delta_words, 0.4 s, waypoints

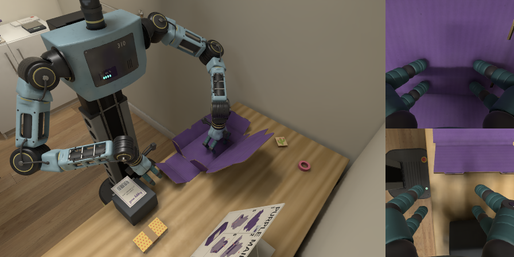R -177 816 570, 23 95 23, 70 0 -71, 71, tips 19 -44 131, 19 44 131, -19 44 131, -19 -44 131. L 108 858 749, 0 100 0, 69 0 73, 60, tips 18 38 120, 19 -38 120, -19 -39 120, -19 38 120. Base. Camera 865, 0 70 71, 100 0 0

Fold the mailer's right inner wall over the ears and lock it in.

R right 20 down 30 away 20 tipaway 1 tipright 1t500500500i500500500m500500500r500500500 L down 10 away 2 tipaway 0 close 1t501500500i500500501m500496501r500501500 B501500500
